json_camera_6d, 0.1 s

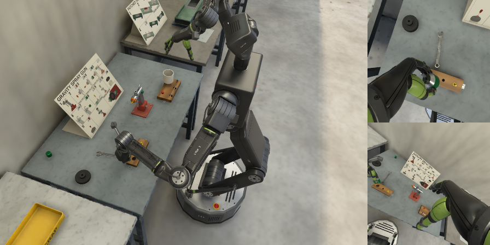R -20 -302 1216, -6 64 77, -95 -27 16, 96, tips 15 -12 123, 21 106 124, 4 106 125, -13 107 122, -28 104 102. L -271 145 1384, 37 8 93, 74 -63 -24, 37, tips 15 -20 124, 24 -73 125, 6 -72 125, -10 -42 56, -22 -41 51. Base. Camera 2042, 6 -64 -77
{"right": {"position": [-0.020, -0.302, 1.216], "rotation": [-0.312, 0.721, -0.618, -0.949, -0.275, 0.157], "gripper": 0.096, "thumb": [0.015, -0.012, 0.123], "index": [0.021, 0.106, 0.124], "middle": [0.004, 0.106, 0.125], "ring": [-0.013, 0.107, 0.122], "little": [-0.028, 0.104, 0.102]}, "left": {"position": [-0.271, 0.145, 1.384], "rotation": [-0.561, -0.775, 0.290, 0.742, -0.627, -0.237], "gripper": 0.037, "thumb": [0.015, -0.020, 0.124], "index": [0.024, -0.073, 0.125], "middle": [0.006, -0.072, 0.125], "ring": [-0.010, -0.042, 0.056], "little": [-0.022, -0.041, 0.051]}, "base": [0.000, 0.000, 0.000]}

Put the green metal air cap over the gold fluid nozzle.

{"right": {"position": [-0.020, -0.302, 1.216], "rotation": [-0.311, 0.721, -0.620, -0.948, -0.275, 0.157], "gripper": 0.096, "thumb": [0.015, -0.012, 0.123], "index": [0.021, 0.106, 0.124], "middle": [0.004, 0.106, 0.125], "ring": [-0.013, 0.107, 0.122], "little": [-0.028, 0.104, 0.102]}, "left": {"position": [-0.278, 0.112, 1.396], "rotation": [-0.644, -0.727, 0.237, 0.652, -0.684, -0.326], "gripper": 0.022, "thumb": [0.016, -0.040, 0.120], "index": [0.023, -0.062, 0.123], "middle": [0.006, -0.062, 0.122], "ring": [-0.010, -0.041, 0.057], "little": [-0.021, -0.041, 0.052]}, "base": [0.000, 0.000, 0.000]}
